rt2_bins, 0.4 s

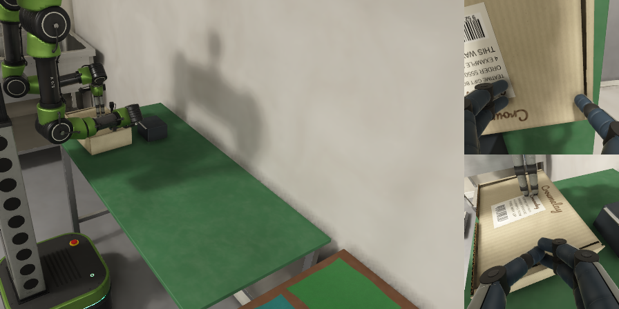R 360 31 123, 17 77 -61, 98 -21 0, 0, tips 0 -5 144, 12 4 146, -12 3 146. L 387 251 107, 1 2 -100, 19 98 3, 85, tips 0 52 145, 12 -51 146, -12 -51 146. Base. Camera -262 -1655 1071, 54 66 -52, 81 -58 9

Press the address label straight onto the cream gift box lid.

0 128 128 124 128 128 128 254 128 128 128 128 128 128 128 128 128 128 128 128 128 128 128 83 128 128 128 128 128 128 128 128 128 128 128 128
